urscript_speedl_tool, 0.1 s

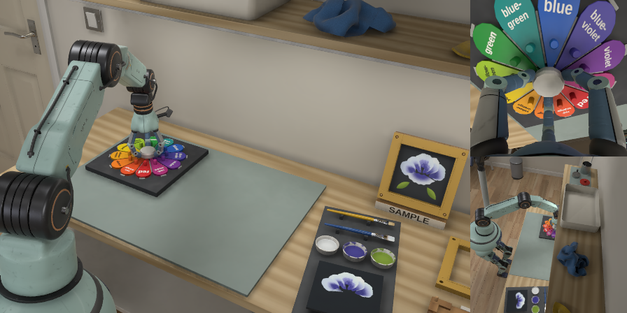R -277 858 1378, 1 100 1, 11 0 -99, 47, tips 0 -32 146, 27 16 146, -27 15 146. Base. Camera 912, 1 54 84, 100 -1 0

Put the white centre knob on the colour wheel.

speedl(in_tool([0.000, 0.000, 0.000, 0.00, -0.01, -0.28]), a=5)
rq_move(163)
set_thumb([0.000, -0.025, 0.000])
set_index([0.021, 0.011, 0.000])
set_middle([-0.014, 0.009, 0.000])
set_base([0.000, 0.000, 0.00])
